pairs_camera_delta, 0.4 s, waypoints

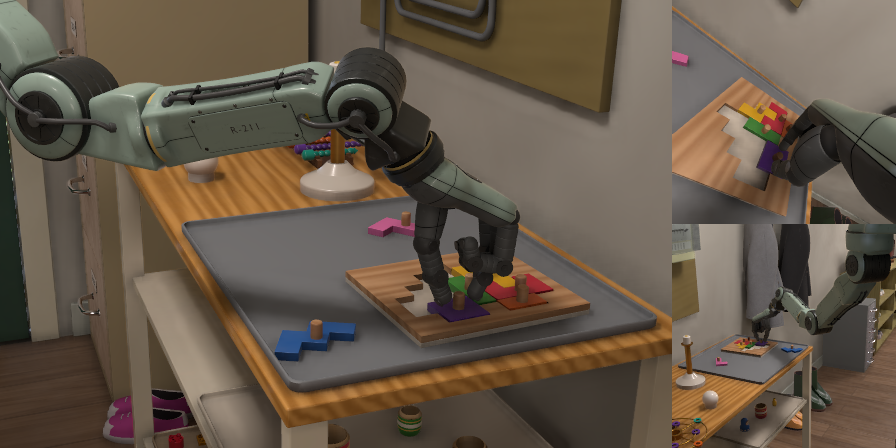R 138 70 1077, -1 94 34, 95 -10 30, 9, tips 19 36 149, 21 75 150, 8 53 88, -13 48 78. Camera 478, 1 -94 -34

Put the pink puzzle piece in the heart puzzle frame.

position x=-2 y=-24 z=+10 grip=+1 thumb thumb_x=+0 thumb_y=-1 thumb_z=+0 index index_x=+0 index_y=+2 index_z=+0 middle middle_x=+0 middle_y=+0 middle_z=+1 ring ring_x=+0 ring_y=+0 ring_z=+2
